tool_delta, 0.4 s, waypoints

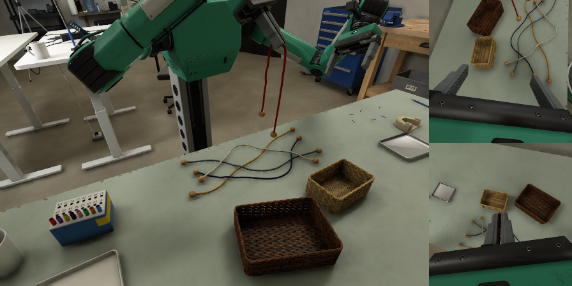R 129 110 520, 52 75 -40, -61 0 -79, 4. L 383 234 692, -45 67 -59, -43 41 80, 110. Camera 501, -3 58 82, 100 6 0

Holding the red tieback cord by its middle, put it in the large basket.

R566637559500503500497 L500500500
